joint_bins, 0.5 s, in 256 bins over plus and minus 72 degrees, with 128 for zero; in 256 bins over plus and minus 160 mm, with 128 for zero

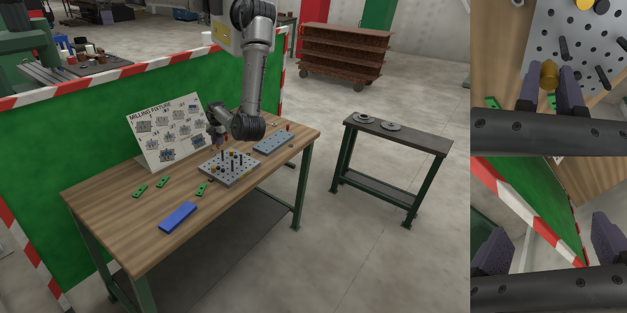R joints 92 34 -70 100 95 -111 67, 513 -150 1552, 0 0 -100, 0 100 0, 94. L joints 16 28 -91 111 15 -84 124, 148 62 1014, 0 0 -100, -57 82 0, 22. Torso joints 728. Base. Camera 507 1189 1739, -31 -76 -57, -93 38 -1

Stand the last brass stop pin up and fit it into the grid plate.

128 128 128 128 128 128 128 255 128 133 133 110 132 149 126 0 128 128 128 128
